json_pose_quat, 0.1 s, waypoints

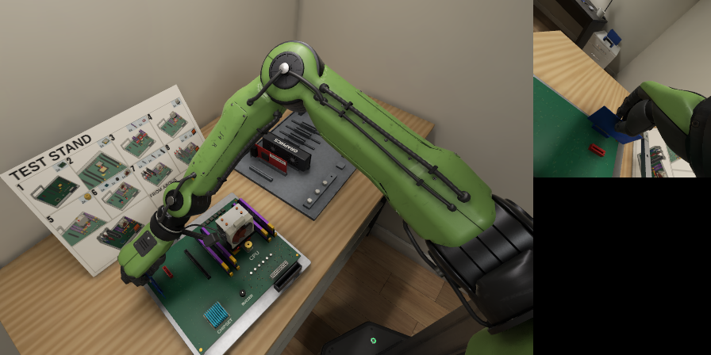R 525 -452 89, 21 -14 -97, 93 35 15, 1, tips 15 38 125, 23 53 125, 7 54 124, -10 43 56. Base. Camera 390 -117 730, -25 -57 -78, -91 41 0
{"arm": {"position": [0.525, -0.452, 0.089], "rotation": [0.128, 0.571, 0.811, 0.004], "gripper": 0.001, "thumb": [0.015, 0.038, 0.125], "index": [0.023, 0.053, 0.125], "middle": [0.007, 0.054, 0.124], "ring": [-0.010, 0.043, 0.056]}, "base": [0.000, 0.000, 0.000]}

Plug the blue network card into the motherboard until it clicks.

{"arm": {"position": [0.525, -0.453, 0.094], "rotation": [0.128, 0.563, 0.816, 0.021], "gripper": 0.007, "thumb": [0.015, 0.035, 0.125], "index": [0.024, 0.057, 0.125], "middle": [0.007, 0.058, 0.124], "ring": [-0.010, 0.042, 0.058]}}
